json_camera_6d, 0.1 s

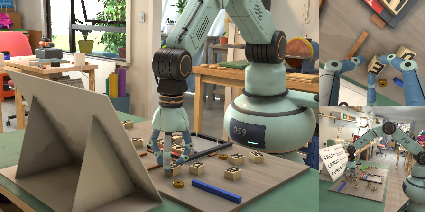R 25 144 1007, -2 97 23, 79 16 -59, 38, tips 0 -25 145, 23 12 146, -26 14 146. Base. Camera 412, 2 -97 -23
{"arm": {"position": [0.025, 0.144, 1.007], "rotation": [0.615, -0.172, 0.770, 0.788, 0.161, -0.594], "gripper": 0.038, "thumb": [0.000, -0.025, 0.145], "index": [0.023, 0.012, 0.146], "middle": [-0.026, 0.014, 0.146]}, "base": [0.000, 0.000, 0.000]}

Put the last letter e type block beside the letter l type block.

{"arm": {"position": [0.025, 0.128, 1.003], "rotation": [0.615, -0.172, 0.770, 0.788, 0.161, -0.594], "gripper": 0.023, "thumb": [0.000, -0.025, 0.145], "index": [0.019, 0.012, 0.145], "middle": [-0.022, 0.013, 0.145]}, "base": [0.000, 0.000, 0.000]}
